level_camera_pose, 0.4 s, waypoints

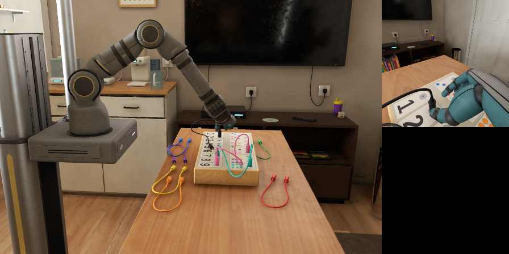R 120 371 1337, -29 72 63, 91 0 42, 16, tips 14 21 104, 13 60 105, 5 37 57. Base. Camera 465, 0 26 97, 100 0 0
R530593584471572563591500542016t500500500i500500500m500500500 B500500500

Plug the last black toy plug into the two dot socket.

R530581584489596524591500541015t499499500i500499500m500499506
